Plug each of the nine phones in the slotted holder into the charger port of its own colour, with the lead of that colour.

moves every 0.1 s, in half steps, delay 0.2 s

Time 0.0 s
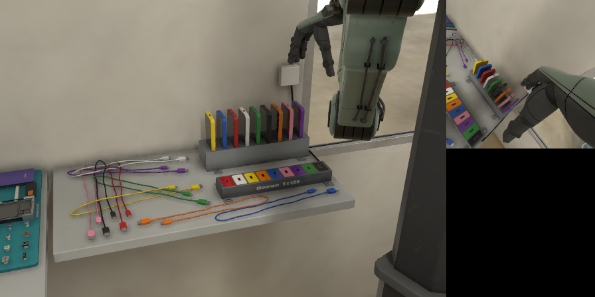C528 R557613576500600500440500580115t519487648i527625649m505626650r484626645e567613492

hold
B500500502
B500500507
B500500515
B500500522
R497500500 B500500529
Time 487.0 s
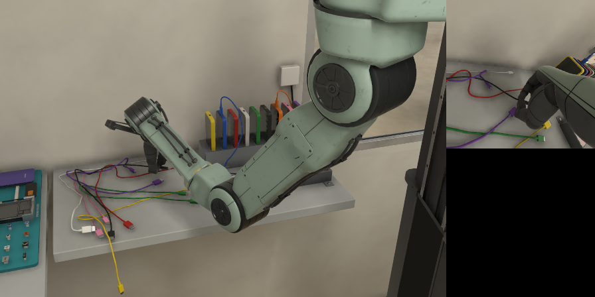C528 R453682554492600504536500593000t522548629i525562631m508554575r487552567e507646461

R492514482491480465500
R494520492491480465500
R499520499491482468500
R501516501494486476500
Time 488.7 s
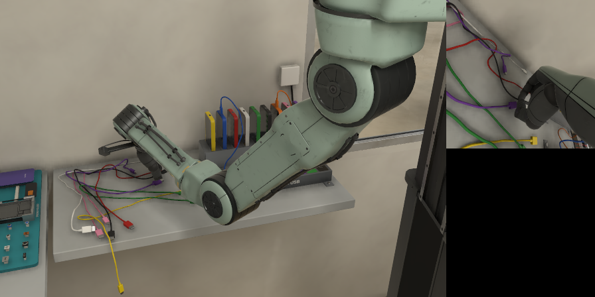C528 R455687556528596502490500600000t522548629i525562631m508554575r487552568e504643463

R506508548494456519500t505526482i506475479
R502508542491460522500t506529479i507472476
R501506535490468520500
R499504528491476519500
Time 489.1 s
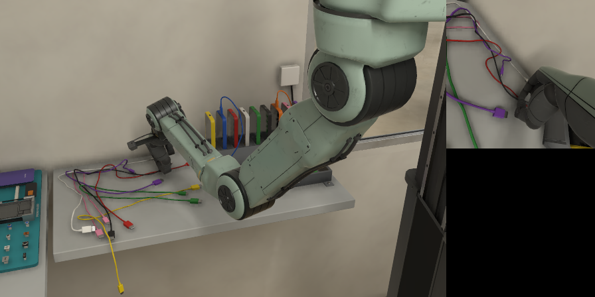C528 R456690567516598506456502590000t522549629i525562631m508554575r487552568e512643468

R498506517494484516500
R500502508495492512500
R500500503498496506500
Rt505526482i506475479r500500499
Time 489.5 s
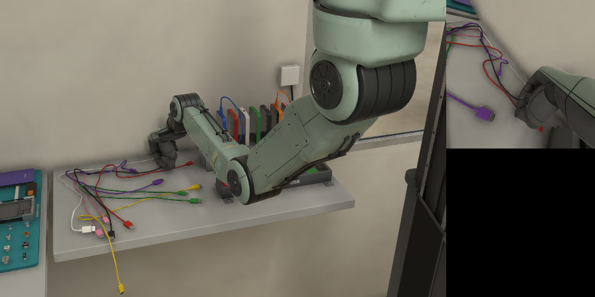C528 R455691573502600502439500579000t522549628i525562631m508554575r487552568e516640476

R500500500t504522485i505478483m500501498r500501498
Rt503518488i504481486m500501497r500501497
Rt503516490i504483488m500501498
Rt502510493i502490492m500499503r500499502
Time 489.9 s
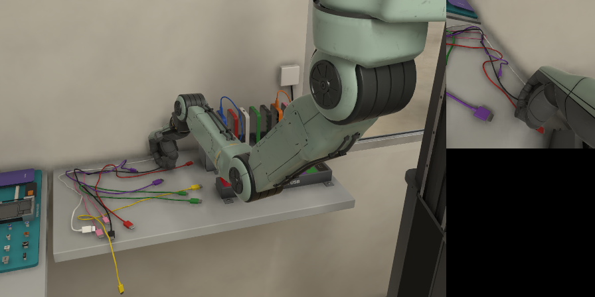C528 R455691574500600500437500578000t522549629i525562631m508554575r487552567e517639477

R500498497t501499498i500503497m500497509r500498506
Rt500490500i498512499m500498510r500498510
Rt500490500i497513500m500499512r500498507
R500498500t500490501i497512501m500500509r500499507
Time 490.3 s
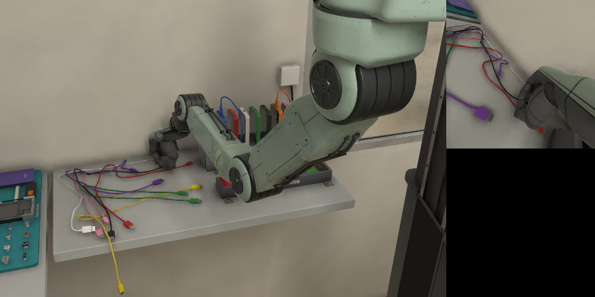C528 R455691574500600500438499578000t522547628i526563630m508554576r487551567e517639477

R500494500t500496501i499504501m500500503r500499506
R499486499500500503500m500500502r500499505
R494480498499498507500
R483474495499498510500i500499500m500500502
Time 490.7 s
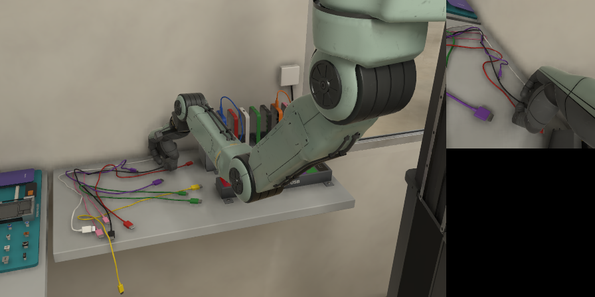C528 R455690574500600500437499578008t522537628i523577630m508552588r487549577e517639477

R468470493499498513500
R453470490501498517500
R438472488502496518500
R431482487504496514500
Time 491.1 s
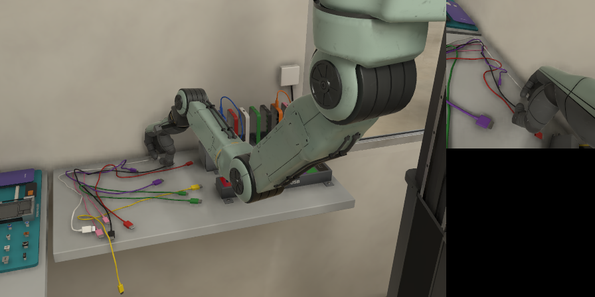C528 R451685573493600500437495577007t522537629i524575631m508552589r487548580e517640477

R431490490505496510500
R441496491505496507500
R456500493504498504500
R471504496504498504500
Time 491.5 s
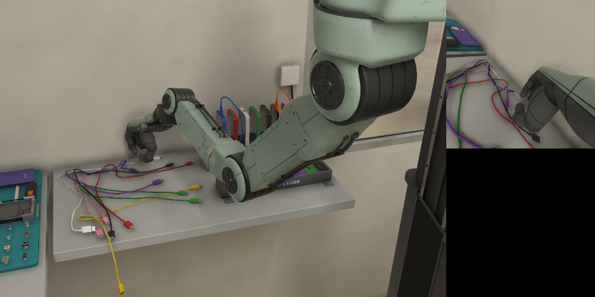C528 R435681570482598502435487575007t522537629i524575631m508552589r487548580e512638476

R483502498
hold
hold
hold
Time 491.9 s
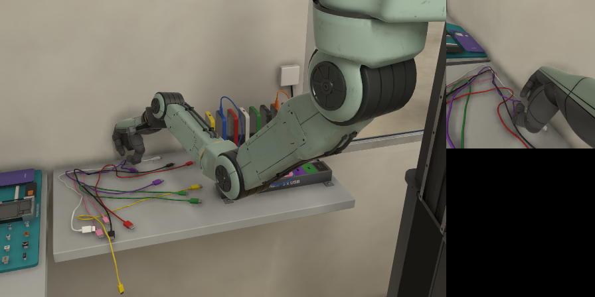C528 R428681569480598505434483574007t522537629i524575631m508552589r487548580e509637476

R497502497
R493504493
R490510491499502499500
R490514491497502497500
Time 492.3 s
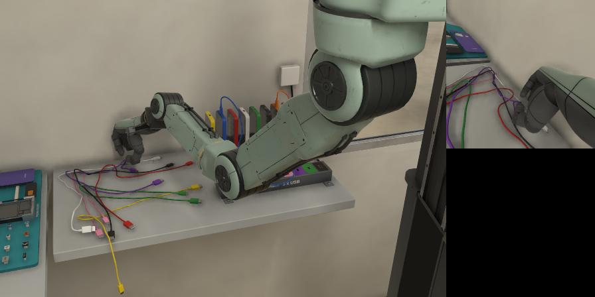C528 R428681569479598505435483574007t522537629i524575631m508552589r487548580e509637476

R490516494497502497500
R491516495
R494514495499500499500
R498510496
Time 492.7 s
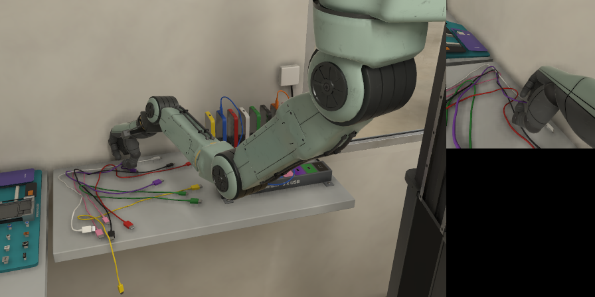C528 R425684568481598503435485575007t522537629i524575631m508552589r487548580e508636475

hold
hold
R500500500
hold
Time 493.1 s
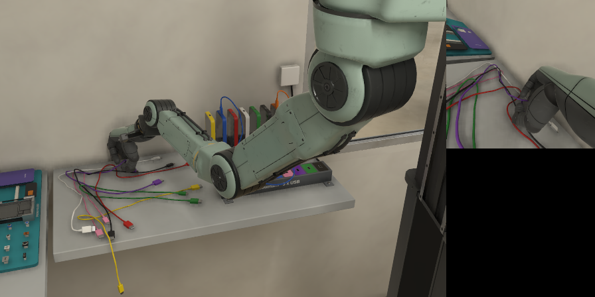C528 R425686567482598502435486575007t522537629i524575631m508552589r487548580e507636475

Rt500501500i500498500
Rt500504500i501495500
hold
Rt500504500i501495500
Rt500503500i500495500
Ri500495500
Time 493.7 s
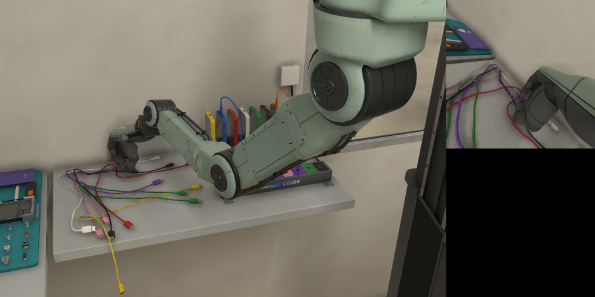C528 R425686567482598502435486575002t522540629i524571631m508552589r487548580e507636475

Rt500503500i500495500
Rt500504500i501495500
Rt500504499i501495499
Rt500505500i501495499
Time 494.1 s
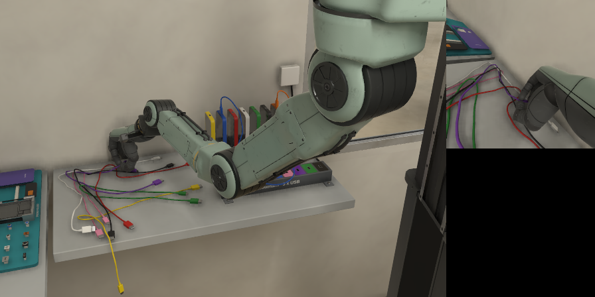C528 R425686567482598502435486575000t522543629i525565631m508552589r487548580e507636475

Rt500505499i501495498
Ri500499499
Rt501512493i502489493m500500498r500500498
Rt503522485i504479484m500499496r500500496
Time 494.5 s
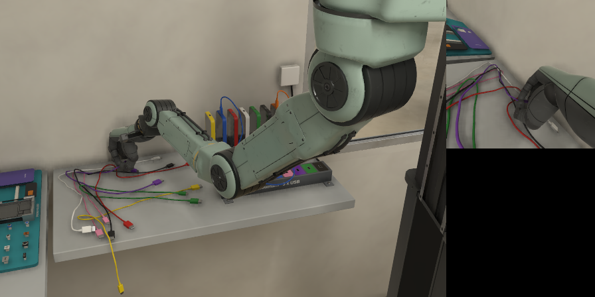C528 R425686567482598502435486575000t522546630i525563632m508552589r487548580e507636475

Rt505530477i507472476
Rt505529478i507473477m500500496r500500496
Rm500500496r500500497
Rt505528479m500500496r500500497
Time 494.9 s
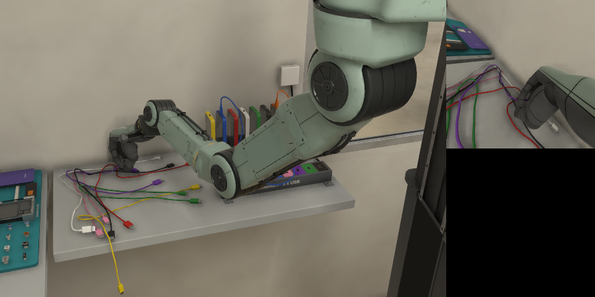C528 R425686567482598502435486575000t523549628i525561630m508552586r487548576e507636475

Rm500500496r500500497
Rm500500496r500501497
Rm500500496r500501497
Rm500500497r500501497
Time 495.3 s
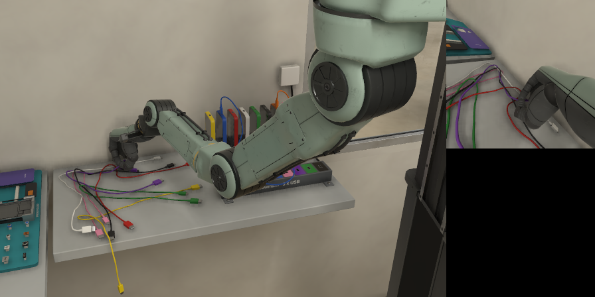C528 R425686567482598502435486575000t523549628i525561630m508552581r487549572e507636475

Rm500501497r500501497
R500496500500502500500
R500492497500504500500m500502499r500502498
R500486494499506499500m500501499
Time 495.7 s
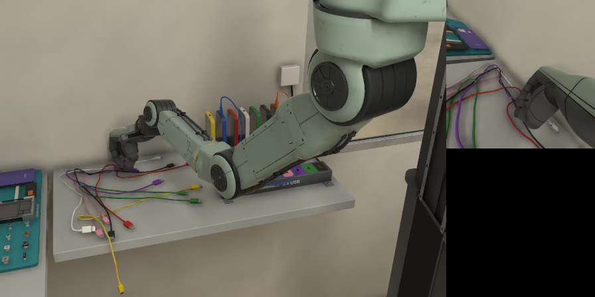C528 R425686567482598502435486575000t523549628i525561630m508553577r487550569e507636475

R500484494497508497500
R498480493497510497500
R498482493497510497500
R500486494499506499500
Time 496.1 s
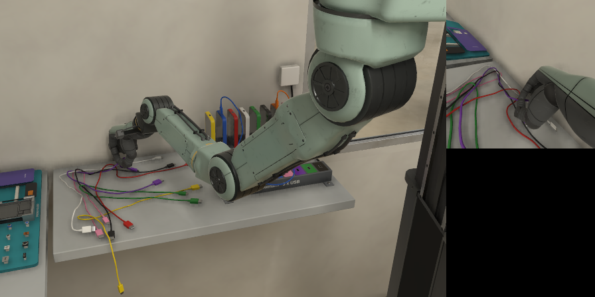C528 R425683566483598502439488579000t523549628i525561630m508554576r487552567e507636474

R498490496499504499500
R500496497
hold
hold
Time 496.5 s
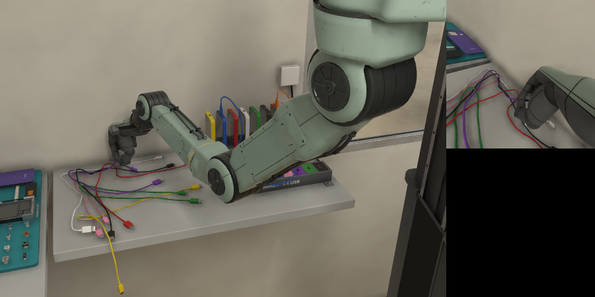C528 R424681565484599501443490582000t523549628i525561630m508554575r487552567e506637473

hold
R500498494499508499500
R499498489499516499500
R499498483497528497500
R497498476494540498500
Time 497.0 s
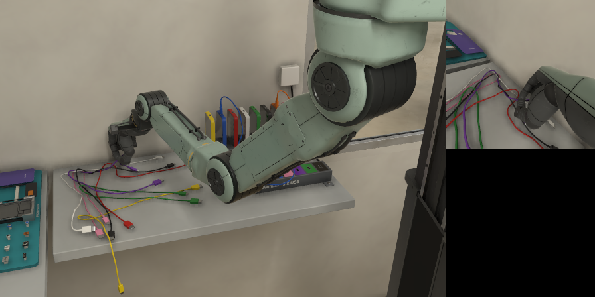C528 R425681564484599501445490583000t523549628i525561630m508554575r487552567e505637473

R494498471494550498500
R492500466493556496500
R489500464494560498500
R487502464494562498500
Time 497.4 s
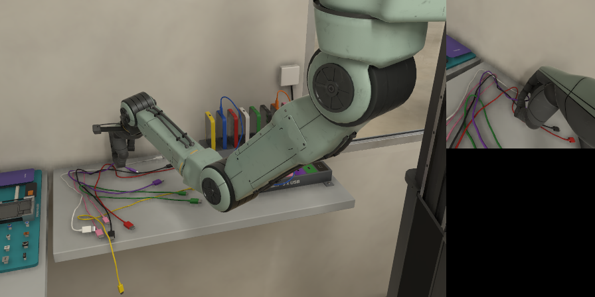C528 R424680559486599502471494596000t523549628i525561630m508554575r487552567e502639467

R484506464494560498500
R483508468497554497500
R487512475499540499500
R492516485499524499500
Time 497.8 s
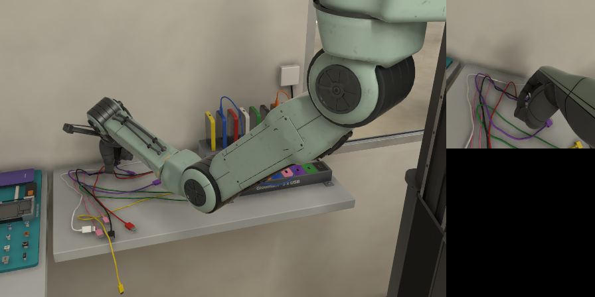C528 R421681552487599503517499599000t523549628i525561630m508554575r487552567e492635464

R498516496499508499500
R503514503500494500500
R504512504500488500500
R504508504500490500500
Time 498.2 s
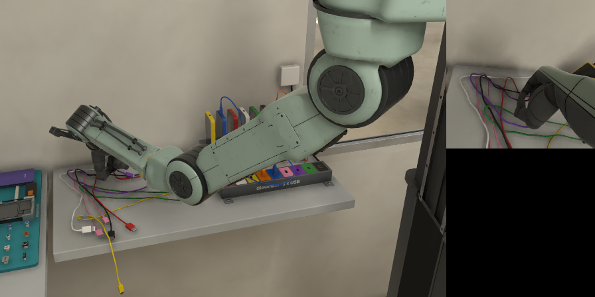C528 R420684548489599505537500593000t523549628i525561630m508554575r487552567e487631463

R503502503500494500500
hold
hold
R500500500
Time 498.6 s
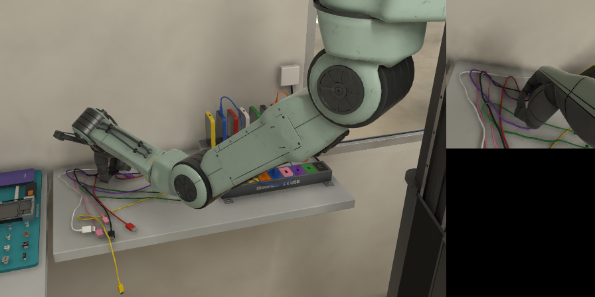C528 R420686549489599504530500595000t523549628i525561630m508554575r487552567e489633463

R500496500501498496500
R500492500504496490500
R500486500505494483500
R499480501507490474500
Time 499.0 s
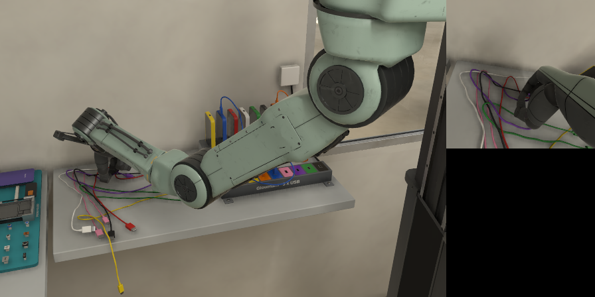C528 R421686549490599504529499596000t523549628i525561630m508554575r487552567e489632463

R497476503509488468500
R497476503509488465500
R499476501509488468500
R497480500508488473500
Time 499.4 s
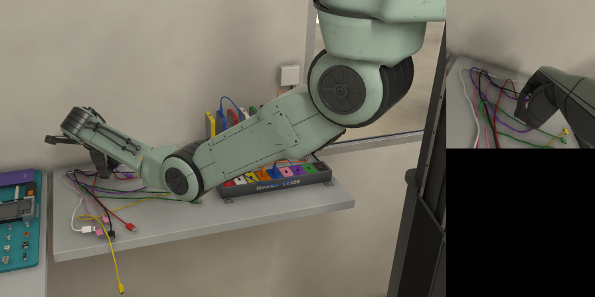C528 R421682550508599509521489597000t523549628i525561630m508554575r487552567e484628463

R499486501504492480500
R499490501503496487500
R500494500502498494500
hold
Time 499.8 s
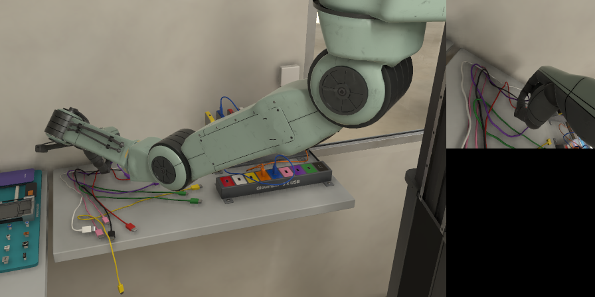C528 R422677551527595516510481598000t523549628i525561630m508554575r487552567e478622463

hold
R500500500
hold
hold
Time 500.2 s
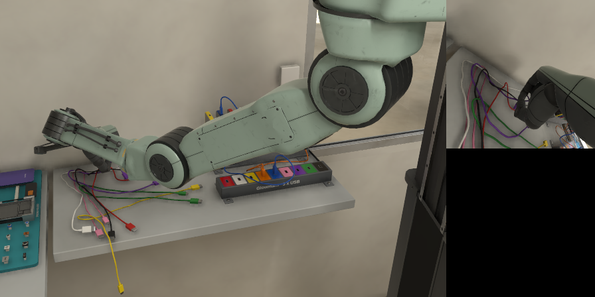C528 R422676551529594517509479597000t523549628i525561630m508554575r487552567e478621463

R500496500
R497490500499504504500
R496486502498508509500
R493482505498514514500
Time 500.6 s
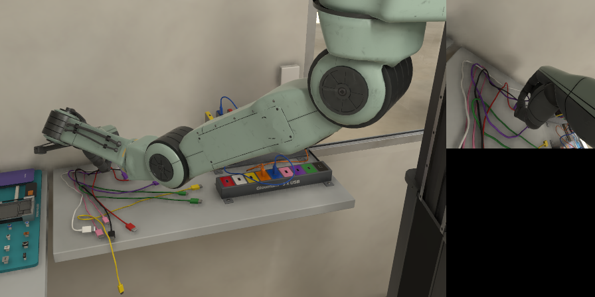C528 R422676551529594517509479597000t523549628i525561630m508554575r487552567e478621463

R490478505498524520500
R490478502499534526500
R491484498498544530500
R493490496498548533500
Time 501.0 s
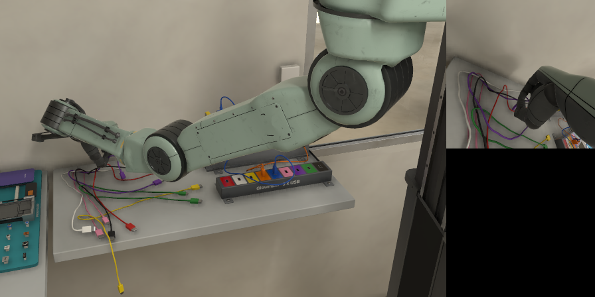C528 R420673552521597513523482596000t523549628i525561630m508554575r487552567e476617465

R495496493498546533500
R498502490496540529500
R501506487494530522500
R502508489492520515500
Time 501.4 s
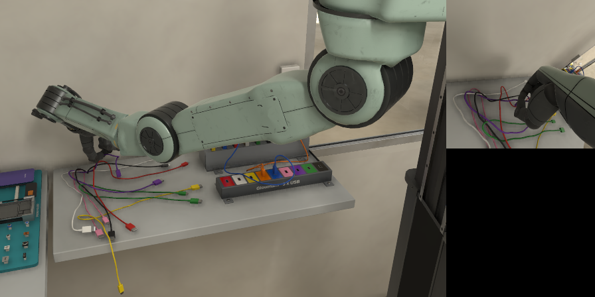C528 R417671550500600508557493582000t523549628i525561630m508554575r487552567e473610469

R504508490494512510500
R502506491495506506500
hold
hold
